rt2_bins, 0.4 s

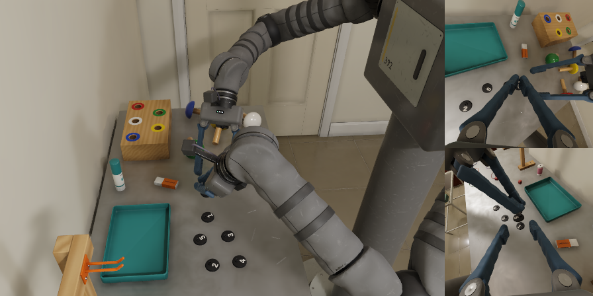R 515 14 104, 26 72 -64, 94 -35 -1, 50. L 541 69 116, 32 -53 -78, -56 -78 30, 1. Camera 579 696 758, -10 -76 -65, -99 13 0

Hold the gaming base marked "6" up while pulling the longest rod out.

0 138 149 118 128 128 128 161 128 128 128 128 128 128 255
